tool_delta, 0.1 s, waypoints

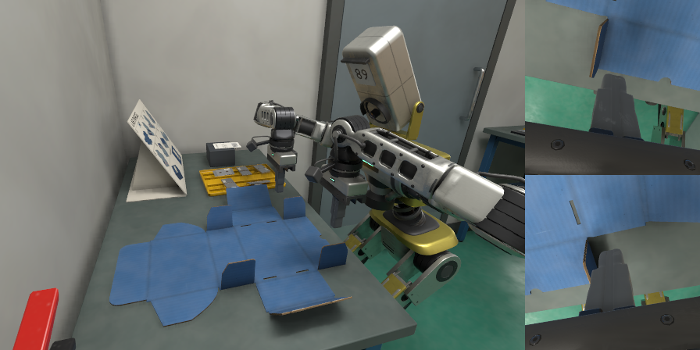R 60 379 794, 0 100 0, -30 0 95, 0. L 177 354 572, 0 100 0, -30 0 95, 0. Base. Camera 1269, 1 39 92, 100 -3 0

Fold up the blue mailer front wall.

R522496480500500511518 L485548500500501501500 B500500500
